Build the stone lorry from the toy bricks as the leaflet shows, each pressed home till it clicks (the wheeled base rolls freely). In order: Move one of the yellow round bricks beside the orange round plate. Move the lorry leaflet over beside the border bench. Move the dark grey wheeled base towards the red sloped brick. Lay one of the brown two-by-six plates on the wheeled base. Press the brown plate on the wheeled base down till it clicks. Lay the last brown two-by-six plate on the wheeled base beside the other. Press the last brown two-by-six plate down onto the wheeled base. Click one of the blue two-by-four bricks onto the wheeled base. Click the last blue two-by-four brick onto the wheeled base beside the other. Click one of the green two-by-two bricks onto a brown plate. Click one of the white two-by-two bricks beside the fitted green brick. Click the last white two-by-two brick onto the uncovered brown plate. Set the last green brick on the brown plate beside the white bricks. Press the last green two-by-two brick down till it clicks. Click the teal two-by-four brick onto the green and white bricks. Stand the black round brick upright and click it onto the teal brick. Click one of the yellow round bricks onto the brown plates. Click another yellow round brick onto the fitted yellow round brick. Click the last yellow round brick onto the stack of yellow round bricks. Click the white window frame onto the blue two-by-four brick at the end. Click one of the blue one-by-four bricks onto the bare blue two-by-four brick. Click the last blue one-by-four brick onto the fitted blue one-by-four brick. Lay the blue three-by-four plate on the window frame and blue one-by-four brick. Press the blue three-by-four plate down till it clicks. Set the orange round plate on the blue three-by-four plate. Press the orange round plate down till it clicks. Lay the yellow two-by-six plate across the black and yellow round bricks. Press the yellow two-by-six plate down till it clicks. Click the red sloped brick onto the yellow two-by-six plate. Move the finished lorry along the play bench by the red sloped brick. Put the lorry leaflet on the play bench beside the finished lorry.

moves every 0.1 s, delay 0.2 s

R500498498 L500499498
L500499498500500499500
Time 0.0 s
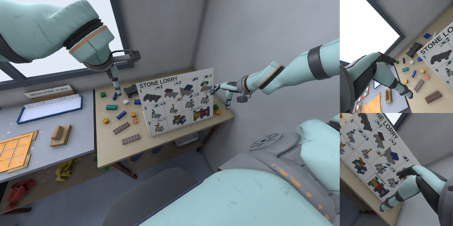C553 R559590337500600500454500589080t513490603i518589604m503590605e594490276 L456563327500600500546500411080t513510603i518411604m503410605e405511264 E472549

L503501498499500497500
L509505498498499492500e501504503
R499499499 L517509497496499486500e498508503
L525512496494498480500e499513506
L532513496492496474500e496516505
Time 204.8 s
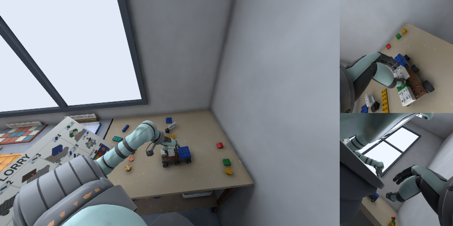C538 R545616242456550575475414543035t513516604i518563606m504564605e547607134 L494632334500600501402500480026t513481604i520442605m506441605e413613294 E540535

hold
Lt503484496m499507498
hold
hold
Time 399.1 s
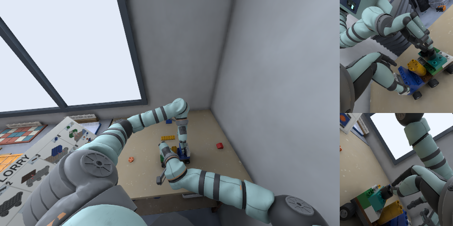C539 R485627335495581558459445573000t512532604i514547606m505536562e561585259 L508626339500600500487500599040t513497604i513424605m505464562e442588334 E540535

Lt500492500i500508500m500500499
Lt500499500i500502500m500500501
Lt500497500i500504500m500500501
Li500502500m500500501
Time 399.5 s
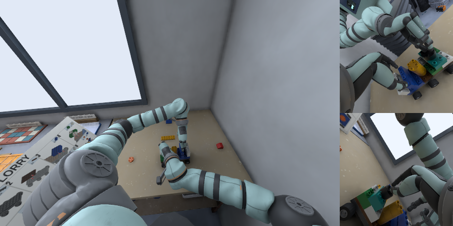C539 R485627335495581558459445573000t512532604i514547606m505536562e561585259 L508626339500600500487500599026t513488604i513434605m505464562e442588334 E540535

Lt501488499i501513498m500500498
Lt500498500i500501500m500500499
Lt500494499i500504499
Lt499503500i499495500m500500501
hold
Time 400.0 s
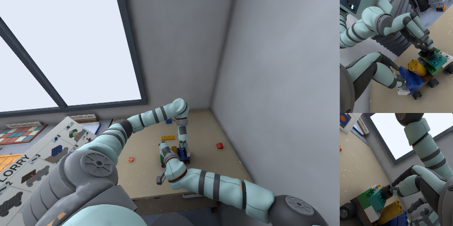C539 R485627335495581558459445573000t512532604i514547606m505536562e561585259 L508626339500600500487500599017t513482604i513442605m505464562e442588334 E540535

Li500496501
hold
Lt500501500
L500499499
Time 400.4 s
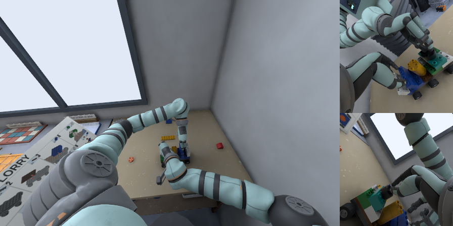C539 R485627335495581558459445573000t512532604i514547606m505536562e561585259 L508626339500600500487500599020t512483604i513438605m505464562e442588334 E540535

L500500500
L499501500
L499502500
L500502499
hold
Li499500500
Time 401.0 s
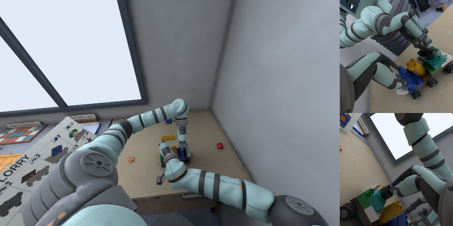C539 R485627335495581558459445573000t512532604i514547606m505536562e561585259 L508627339500600500487500599021t512484604i513437606m505464562e442588334 E540535

hold
L500501499501499500500
L501501498501498500500
Rt503487503
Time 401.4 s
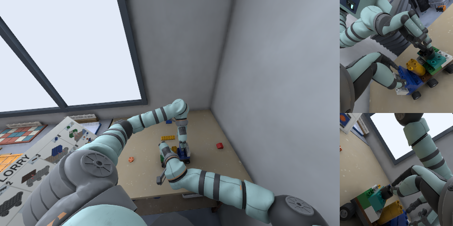C539 R486627335495581558459445573000t512532604i514547606m505536562e561585259 L508627339500600500487500599021t512484604i513438605m505464562e442589334 E540535

L500501498500499500500
L500501499
Li499498500
Li499497500
